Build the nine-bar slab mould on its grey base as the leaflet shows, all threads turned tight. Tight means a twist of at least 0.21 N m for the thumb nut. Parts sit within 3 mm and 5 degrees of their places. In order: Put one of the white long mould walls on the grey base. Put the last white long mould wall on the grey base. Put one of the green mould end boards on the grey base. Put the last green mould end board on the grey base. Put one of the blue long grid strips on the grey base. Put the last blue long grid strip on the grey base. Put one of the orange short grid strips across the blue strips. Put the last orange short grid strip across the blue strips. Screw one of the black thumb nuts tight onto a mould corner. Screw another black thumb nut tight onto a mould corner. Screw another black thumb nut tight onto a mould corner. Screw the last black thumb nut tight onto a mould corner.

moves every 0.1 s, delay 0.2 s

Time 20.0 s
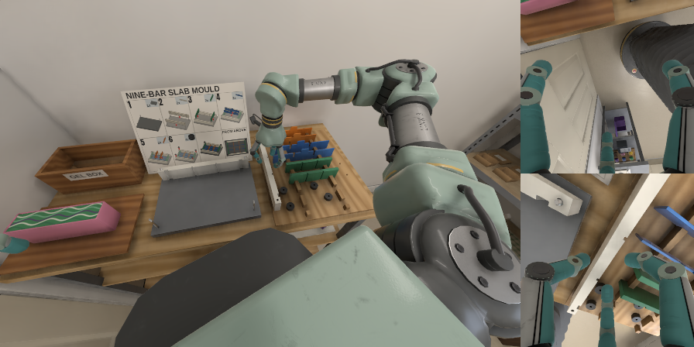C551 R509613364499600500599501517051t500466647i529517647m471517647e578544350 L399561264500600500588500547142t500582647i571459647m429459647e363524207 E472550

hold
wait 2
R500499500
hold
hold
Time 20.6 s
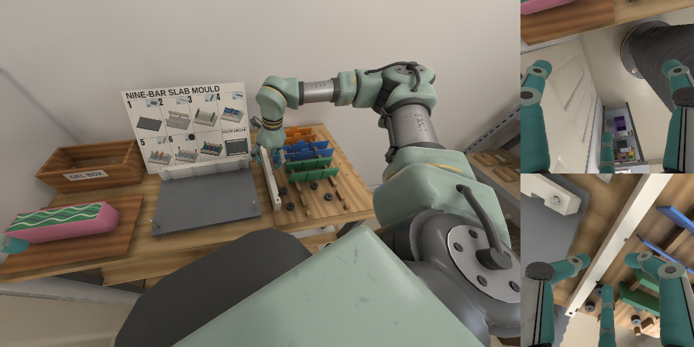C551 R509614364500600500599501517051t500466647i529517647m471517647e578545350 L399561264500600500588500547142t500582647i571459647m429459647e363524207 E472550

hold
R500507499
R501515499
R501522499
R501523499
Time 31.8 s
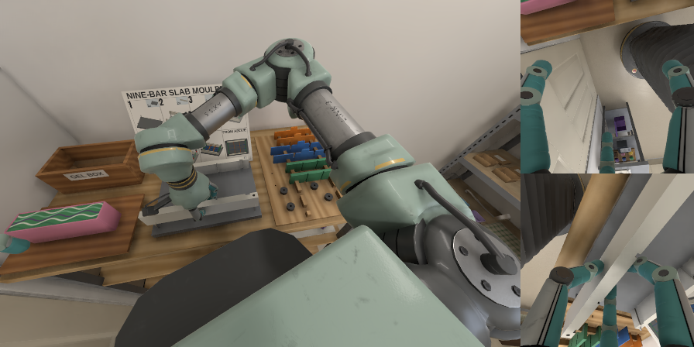C551 R459611315498599510481490598031t500487647i521518648m478518648e516535349 L399561264500600500588500547142t500582647i571459647m429459647e364524208 E472550

R501520500
R501518500
R501513499
hold
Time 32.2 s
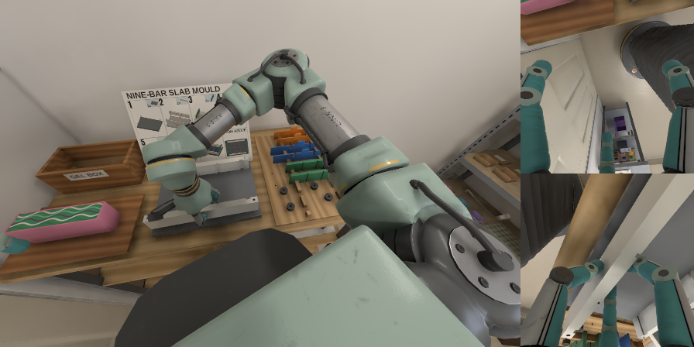C551 R459617315499600510481490598031t500487647i521518648m478518648e514540349 L399561264500600500588500547142t500582647i571459647m429459647e364524208 E472550

hold
hold
Rt500507497i499495499m501495499
Rt500502499i500498500m500498500
R501497500t500499500i501500500m499500500
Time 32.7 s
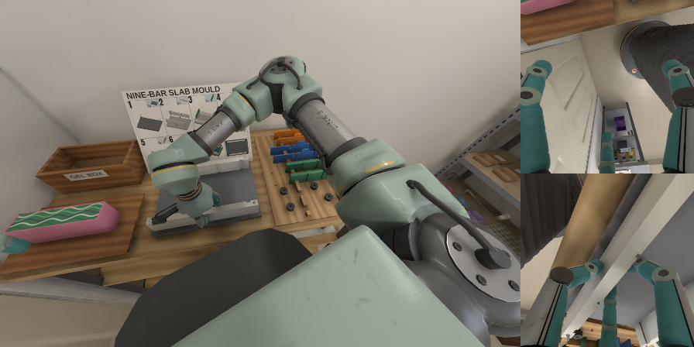C551 R459621315498599510481490598031t500487647i521518648m478518648e514542349 L399561264500600500588500547142t500582647i571459647m429459647e364524208 E472550

R502494500t500498500i502501500m498501500
R503485500t500497500i504501500m497501500
R506473501t500496500i505502500m496502500
R516461506499500500500t500483499i510503499m490503499
R529457513t500482499i511502499m489502499
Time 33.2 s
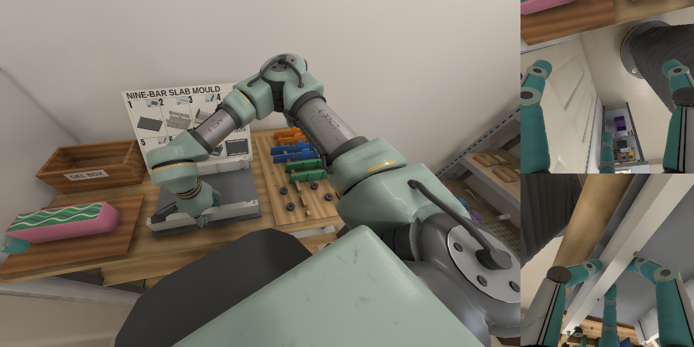C551 R460619315498600510481490598037t500483648i524520648m476520648e514541349 L399562264500600500588500547142t500582647i571459647m429459647e364524208 E472550

R544465520i507499499m494499499
R556478526498500500500i501497499m499497499
R563489529i497496500m503497500
R565496530498501499500
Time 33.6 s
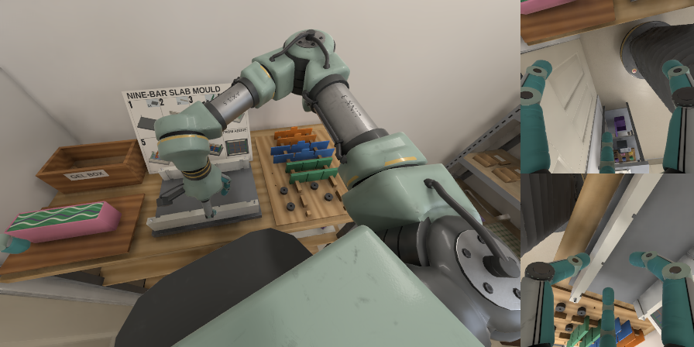C551 R469607319498600509481491598060t500466647i534521647m466521647e525532351 L400562264500600500588500547142t500582647i571459647m429459647e364524208 E472550

R566498530498501499500m502498500
R565499529498501499500m501499500
R566499529498500499500
R566499529498500499500
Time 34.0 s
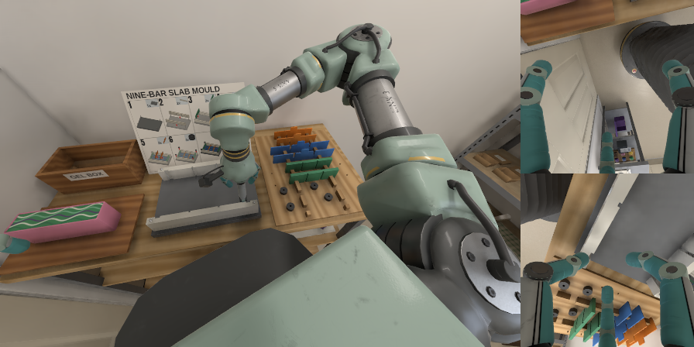C551 R487605328498600507481493598055t500465647i531518647m469518647e549530353 L399561264500600500588500547142t500582647i571459647m429459647e364524207 E472550

R566499530498501499500
R566499530498501499500
R565499530
R565499530498500499500
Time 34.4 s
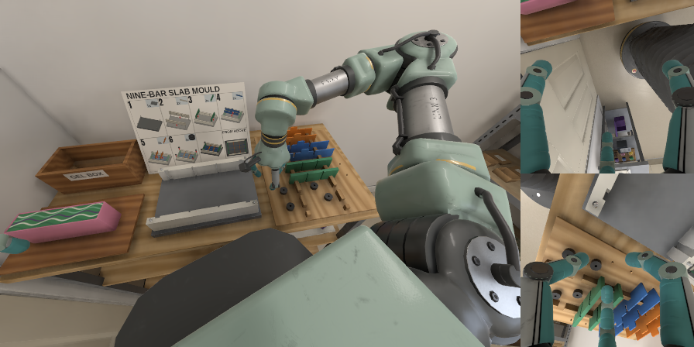C551 R511605339499600504482496598055t500465647i530517647m469518647e576532348 L399561264500600500588500547142t500582647i571459647m429459647e363524207 E472550

R565499530
R564501530498501499500
R561508528
R556516525
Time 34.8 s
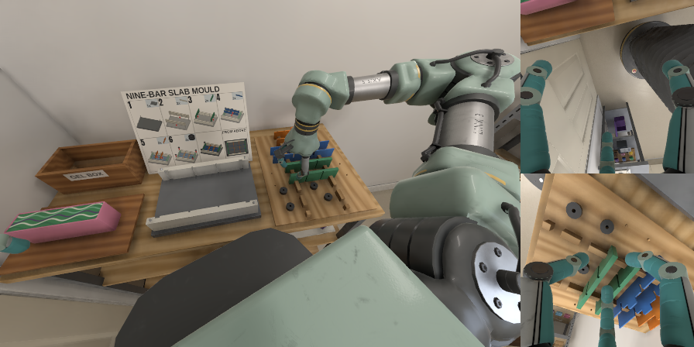C551 R532605349499600502482498598055t500465647i530517647m469518647e599536337 L399561264500600500588500547142t500582647i571459647m429459647e363524207 E472550

R541523518499500499500
R525525510
R511519504 L500499499
hold
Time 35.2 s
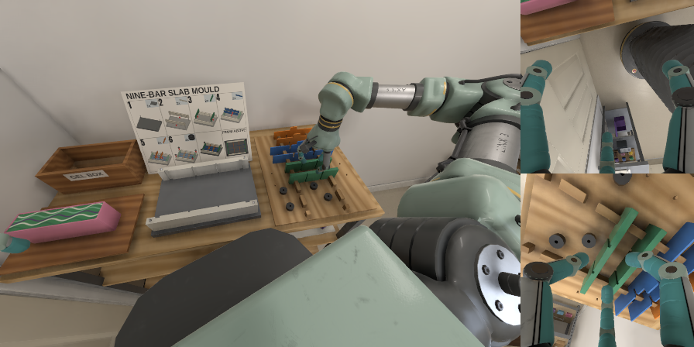C551 R548611357500600500483500599055t500465647i530517647m469518647e611543327 L399561264500600500588500547142t500582647i571459647m429459647e363524208 E472550

hold
hold
hold
hold
R500506499t500504500i496498500m504498500
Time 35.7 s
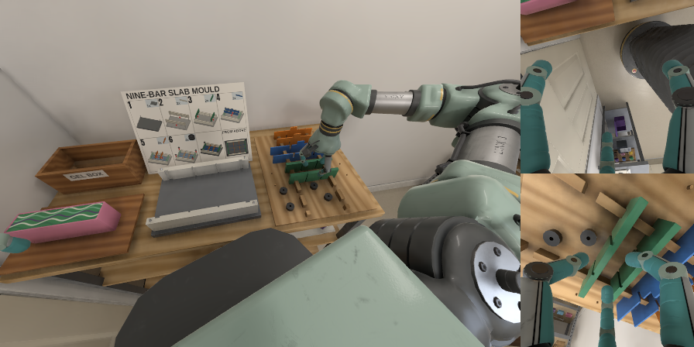C551 R550615358500600500483500599055t500465647i530517647m469518647e613545327 L399561264500600500588500547142t500582647i571459647m429459647e363524208 E472550

R500514499t500512500i489494500m511494500
R500520499t500512500i489494500m511494500
R500521499t500513500i489494500m511493500
R500516499t500513500i489493500m511493500
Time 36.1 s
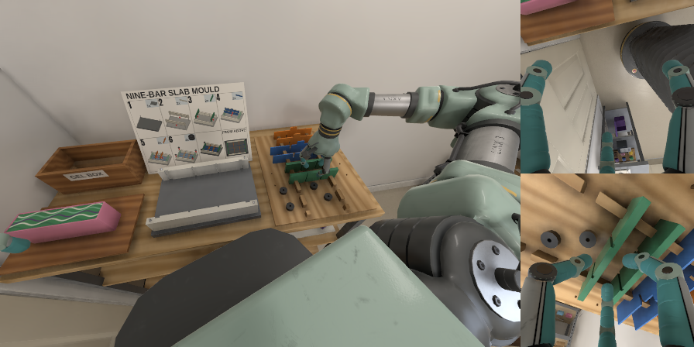C551 R550617358500600500483500599041t500472647i525514647m475514647e612546327 L399561264500600500588500547142t500582647i571459647m429459647e363524208 E472550

R500510499t500503499i497498499m503498499
Rt500507497i490494496m510495496
R500502499t500511494i486492492m514492492
R500500499t500515493i482489489m518489489
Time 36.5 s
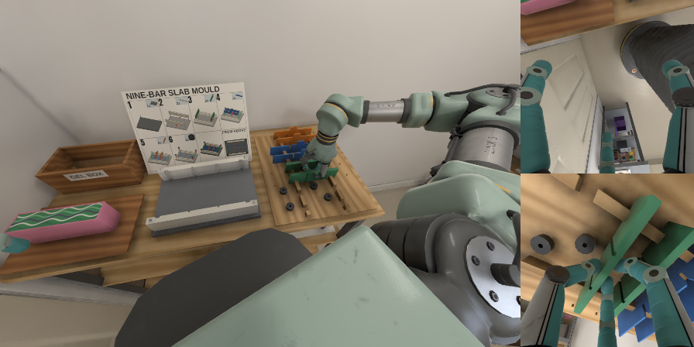C551 R550623358500600500483500599019t500482647i515509647m485509647e612547328 L399561264500600500588500547142t500582647i571459647m429459647e363524208 E472550

Ri487490491m513490492
Rt500515493i491490494m508490494
Ri493490494
Rm507490494
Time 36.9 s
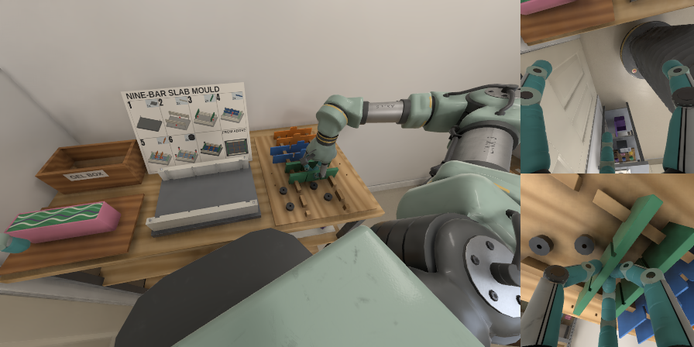C551 R550623358500600500483501599008t500484646i507507644m493507643e612547328 L399561264500600500588500547142t500582647i571459647m429459647e363524208 E472550

Ri493489494
hold
Ri494489494m506489494
hold
R500496499
R501486499i495488494m505488494
R500473499
R499455499501501501500
R496442498500503501500t500516492i495488495m504489495
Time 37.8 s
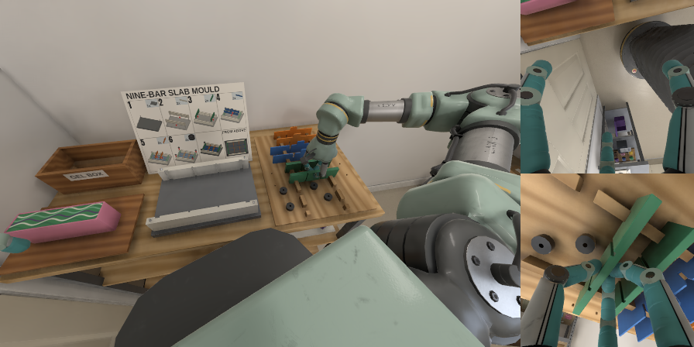C551 R550621358500600499483501599008t500483646i507506644m493506643e612547328 L399561264500600500588500547142t500582647i571459647m429459647e363524208 E472550

R489440496500508501500t500515492i489492492m511492492
R480447495500514500500e487477510
R472465493500520500500e480478516
R468481493499523500500e476481519
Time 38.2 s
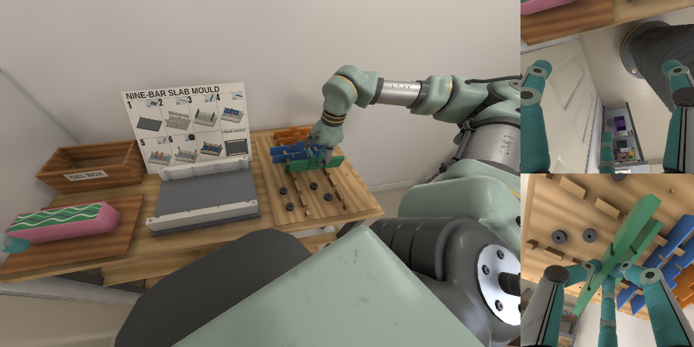C551 R548604357499600500488500599007t500484646i507506643m493506643e612544326 L399561264500600500588500547142t500582647i571459647m429459647e363524208 E472550

R466492492499524500500
R466497492499524501500
R466498492500524501500
R467499492500525501500
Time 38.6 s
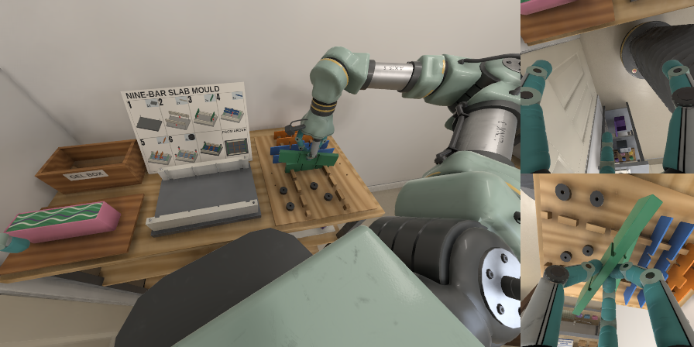C551 R539598356499600500510501600007t500484646i506507643m494507643e606537332 L399561264500600500588500547142t500582647i571459647m429459647e363524208 E472550

R466498492500525501500
R466498492499525501500
R466498492499525501500
R466499493499525501500
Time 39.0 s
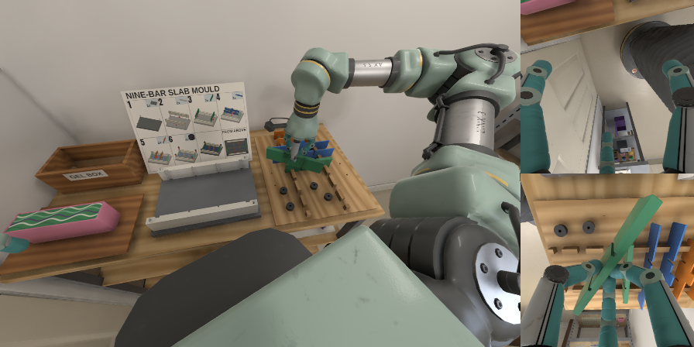C551 R527597353499600500540501592007t500484646i506507643m494507643e598535338 L399561264500600500588500547142t500582647i571459647m429459647e363524208 E472550

R466499493500525501500t500514493i491490492m510490492
R466499493500524501500
R466498492500524501500
R467499492499525501500
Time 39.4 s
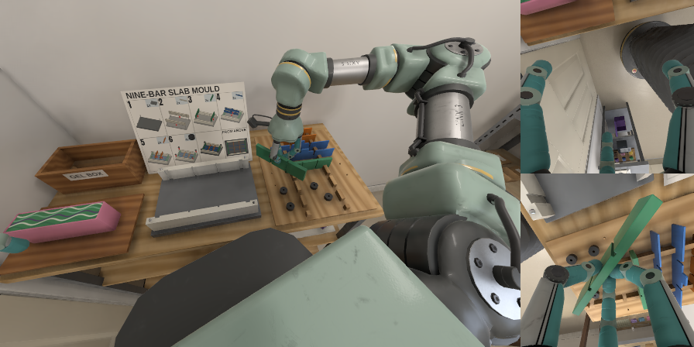C551 R516597351498600499564502577007t500484646i506507643m494507643e588534343 L399561264500600500588500547142t500582647i571459647m429459647e363524208 E472550

R467498492499525502500
R467499492499525501500
R466498493499525501500
R467500492499524501500
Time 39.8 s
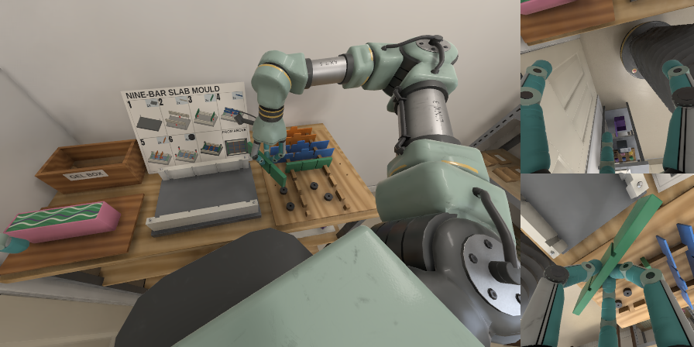C551 R504597349497600499583503556007t500484646i506507643m494507643e578534348 L399561264500600500588500547142t500582647i571459647m429459647e364524207 E472550

R467505493499524501500
R470512493499523501500e468507508
R477519495499517501500e475512507
R486523496500511501500
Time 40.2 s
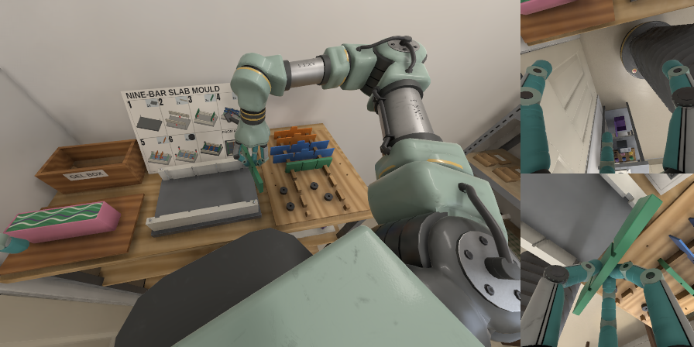C551 R493598347496600499595504532007t500484646i506507643m494507643e567535352 L399561264500600500588500547142t500582647i571459647m429459647e364524208 E472550

R494518497500505501500
hold
hold
hold
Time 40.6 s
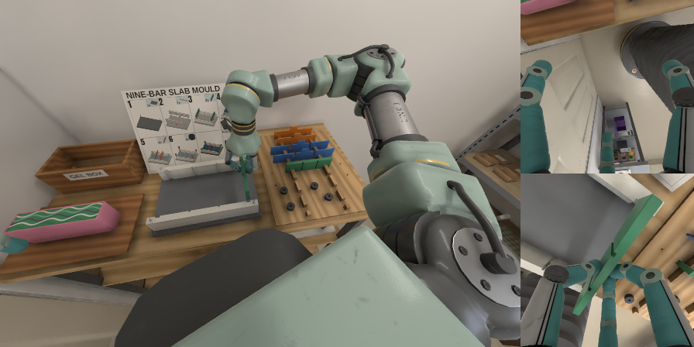C551 R488605346495600499598505519007t500484646i506507643m494507643e561539353 L399561264500600500588500547142t500582647i571459647m429459647e364523207 E472550

Ri491489492m509489492
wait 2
R502499500499500501500
R502500500
R501501499499500502500
R501502499
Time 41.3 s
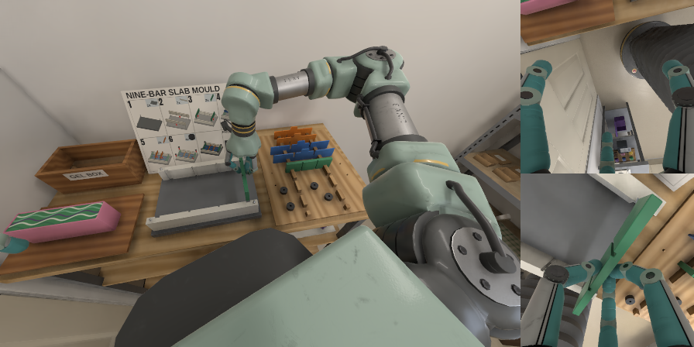C551 R488606346495600499598505519007t500484646i506507643m494507643e561539354 L399561264500600500588500547142t500582647i571459647m429459647e364524207 E472550

R501503499
R501504499
R501505499
R501504499
